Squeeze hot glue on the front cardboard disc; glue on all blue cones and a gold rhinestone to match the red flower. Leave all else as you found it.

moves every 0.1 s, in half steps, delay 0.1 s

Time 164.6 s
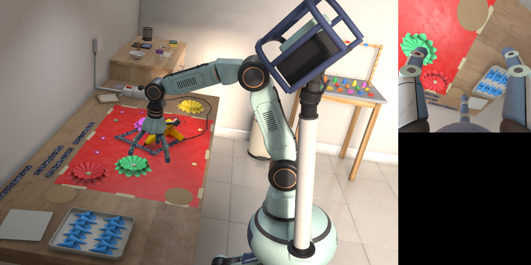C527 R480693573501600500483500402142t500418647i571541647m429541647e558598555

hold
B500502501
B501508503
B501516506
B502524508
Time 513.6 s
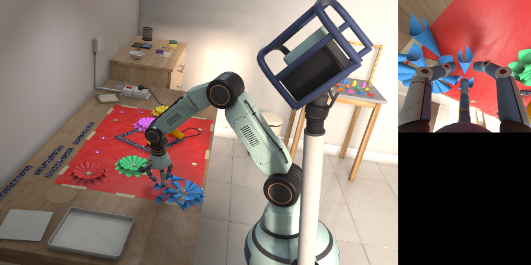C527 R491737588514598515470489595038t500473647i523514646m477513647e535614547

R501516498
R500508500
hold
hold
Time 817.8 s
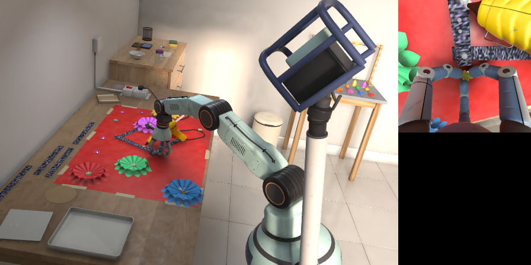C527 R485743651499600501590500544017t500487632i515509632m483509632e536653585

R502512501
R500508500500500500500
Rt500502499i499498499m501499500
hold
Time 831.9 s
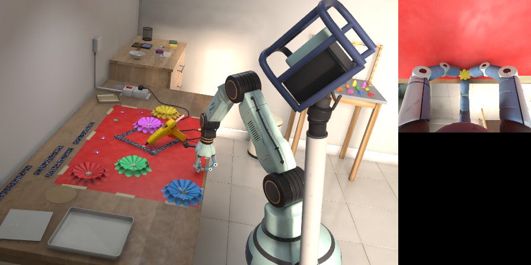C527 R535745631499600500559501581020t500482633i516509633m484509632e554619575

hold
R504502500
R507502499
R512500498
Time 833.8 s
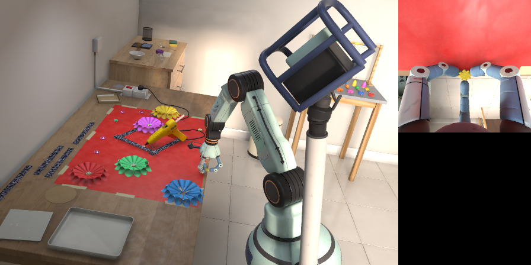C527 R540746630500600500559500581028t500478632i519510632m481511632e556617575

Ri502501501
hold
Ri501501500
R500498500
R500494500
R502490501
R502484501
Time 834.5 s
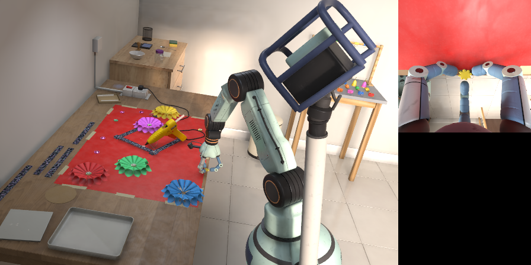C527 R540745630500600500559500581030t500477633i521511632m481511632e557617574

R500484500i499500500m499500500
R498488499
R500494500
R500498500
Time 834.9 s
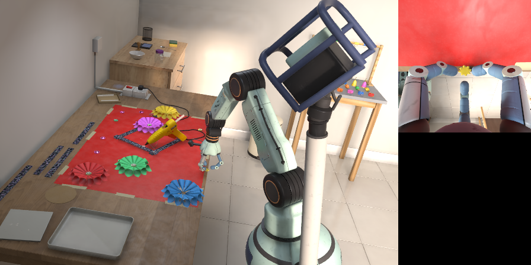C527 R540742630500600500559500581030t500477633i520512632m480511632e557615573

hold
hold
R502500501500494504500t500505500i496498500m504498500
R504498500501484507500
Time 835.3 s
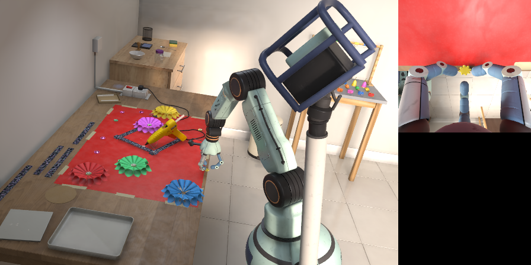C527 R541742630498600500557501582029t500478633i519511632m480511632e558615573

R506498500503474510500i496498500
R506498500505464515500t500504500i496498500m504498500
R509500499507460516500i496498500m504498500
R509500499507460516500t500504500i496497500m504498500
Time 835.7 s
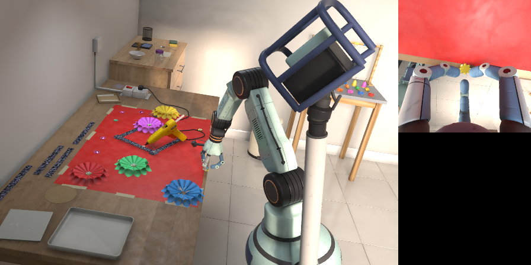C527 R542741630489599502536502593018t500483633i514509632m485508632e561613573

R507500499507460516500t500504500i496497500m504498500
R506498500509460516500t500504500i496497500m504498500
R506498500511460515500t500504500i496498500m504498500
R506498500513460516500t500504500i496498500m504498500
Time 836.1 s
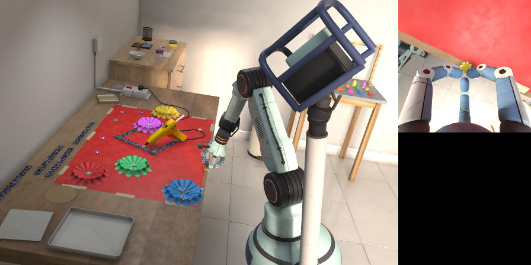C527 R543741630476597503506499600008t500488633i510506633m490506632e564612574

R507500499513460516500t500505500i496498500m504498500
R507500499514460514500t500505500i496498500m504498500
R509500499516460515500t500505500i496497500m504497500
R507498499516464515500t500501499i498499499m501499499
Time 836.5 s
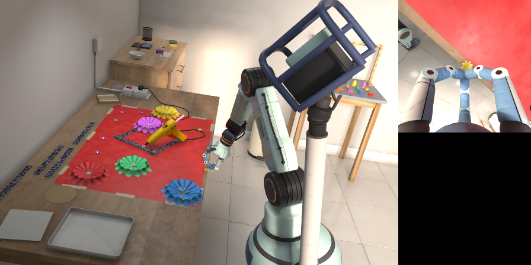C527 R544741630464593504478487597000t500493633i507504634m493504633e568612576

R506500500513472511500t500503498i496497497m504498497
R504500500509480506500i495497497m504497497
R502500501506490502500t500504498
Ri496497497
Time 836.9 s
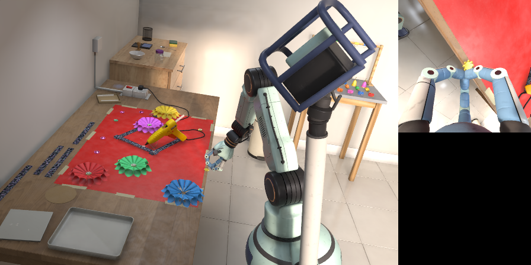C527 R545740630458591505464478591000t500492633i506504634m493504633e570612577

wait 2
Ri504502503
Ri505502503
Ri505502503
Ri505503503
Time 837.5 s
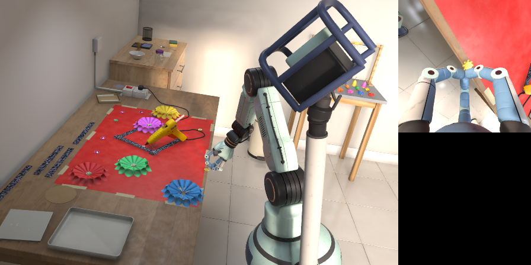C527 R545741630458591505464478591001t500493633i510506636m494504633e570612577

Ri505503503
Ri505503503
Ri505503503
Ri505503503
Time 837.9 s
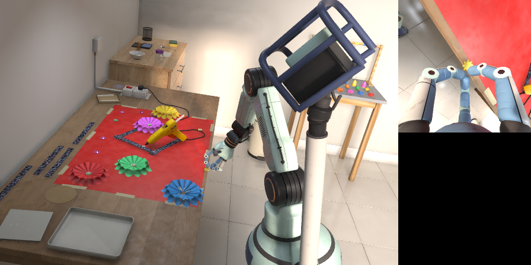C527 R545740630458591505464478591004t500494633i515509639m494504633e570612577

Ri505503503
Ri505503502
Ri506503502
Ri506503502
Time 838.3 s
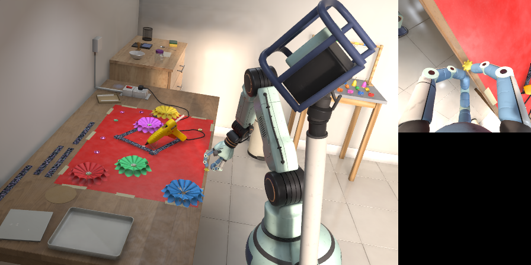C527 R545740630458591505464478591009t500494633i520512642m494504633e570612577

Ri506503502
R501500498i506503502
R501502498497500501500i506503502
Ri506504502
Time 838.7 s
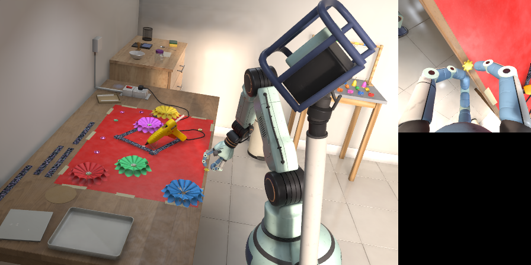C527 R545741630458591505464478591014t500494633i527515645m494504633e570612577

R502504501i506504501
R500504500i506504501
R500504500i506504501
R500504500i506503501
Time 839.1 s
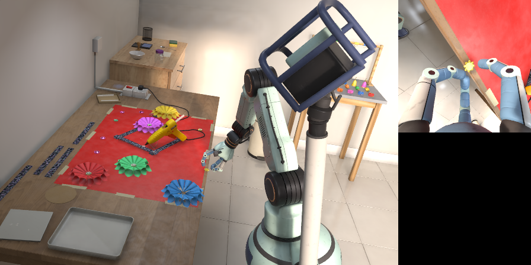C527 R545741630457590504464479591019t500494633i534520646m494504633e570613578

Ri506503501
R500502500i506503501
R500504500i506504500
R500504500i506504500
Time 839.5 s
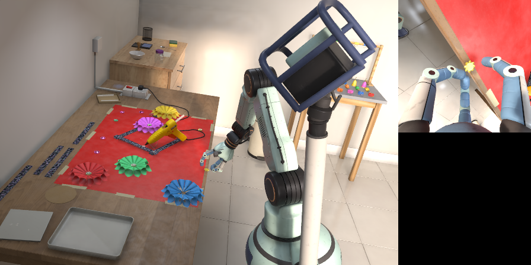C527 R545742630457590504464479591024t500493633i541523647m494504633e570613578

R500504500i506504500
R500504500i506504500
R500504500i506503500
Ri506503500
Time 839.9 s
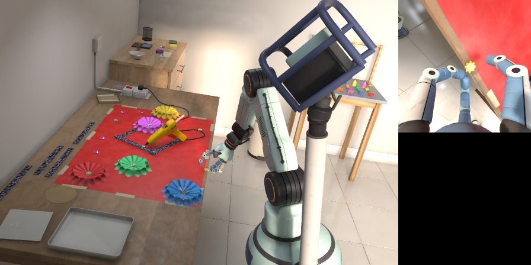C527 R545743630457590504464479591030t500493633i547528647m494504633e569614579

Ri506503499
Ri506504499
Ri506504499
Ri506504499
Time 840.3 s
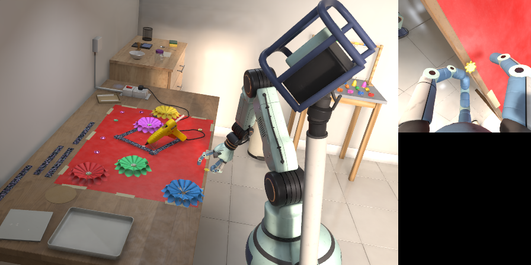C527 R545743630457590504464479591035t500493633i554531647m494504633e569614579

R500502500i505503499
R500504500i505502499
R500504500
R500504500i503501500
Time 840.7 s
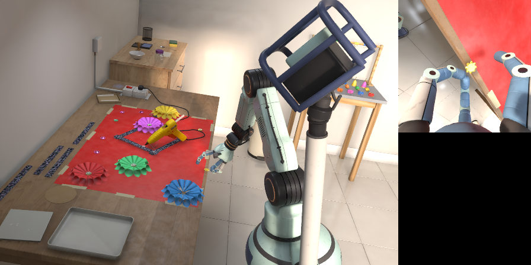C527 R545744630457590504464479591039t500493633i560535646m494504633e569614579

R500506500i502501500
R500506500i502501500
R500506500i502501500
R500506500i502501500
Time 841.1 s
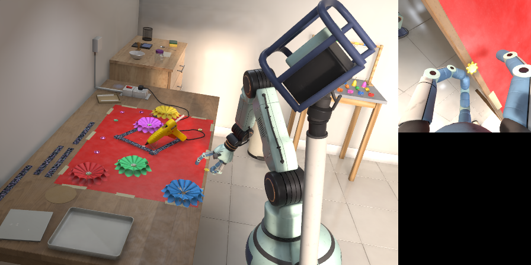C527 R545745630457590504464479591041t500493633i563536646m494504633e569615580

R500506500i502501500
R500504500i502501500
R500506500i502501500
R500506500i502501500
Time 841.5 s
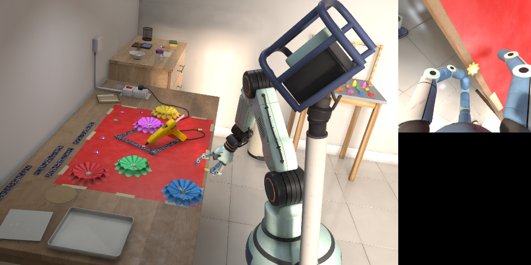C527 R545746630457590504464479591043t500493633i565537646m494504633e569616580

R500506500i502501500
R500506500i502501500
R500506500i502501500
R500504500i502502500
